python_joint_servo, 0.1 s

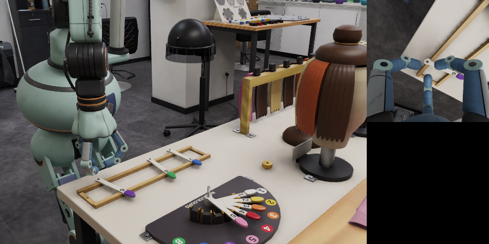R joints 30 37 117 12 20 -43, 354 -217 39, 0 1 -100, 100 4 0, 28, tips 0 -22 133, 19 11 132, -19 11 133. Torso joints 274. Base. Camera 995 -644 448, -62 70 -36, 75 67 1
arm.servo_j([0.515, 0.643, 2.034, 0.212, 0.357, -0.754])
arm.gripper.move(0.028)
arm.move_thumb(0.000, -0.022, 0.133)
arm.move_index(0.019, 0.011, 0.132)
arm.move_middle(-0.019, 0.011, 0.133)
torso.move(0.274)
base.move(0.000, 0.000, 0.000)

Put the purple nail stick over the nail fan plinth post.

arm.servo_j([0.515, 0.653, 2.029, 0.213, 0.352, -0.764])
arm.move_index(0.019, 0.010, 0.132)
